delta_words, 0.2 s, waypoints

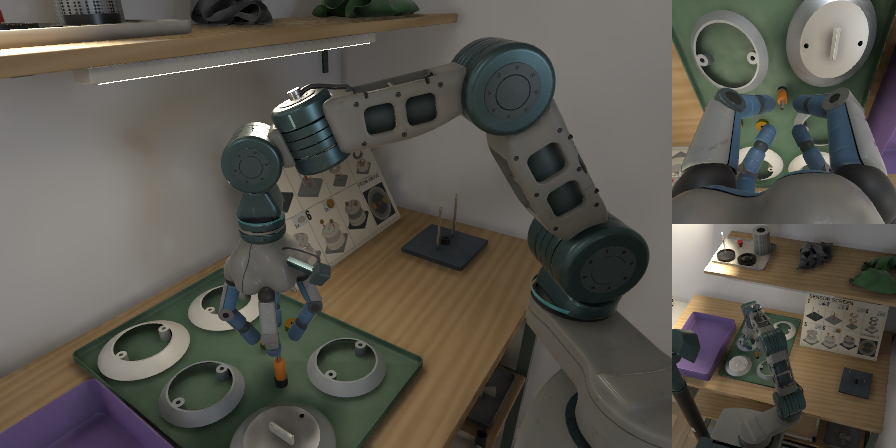R -101 423 506, 0 100 0, -99 0 -10, 38, tips 0 -28 158, 28 0 158, 0 29 158, -29 0 158. Base. Camera 532, -1 45 89, 100 3 0

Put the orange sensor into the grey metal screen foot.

R right 4 down 53 tipaway 0 close 1t500500500i500500500m500500500r500500500 B500500500
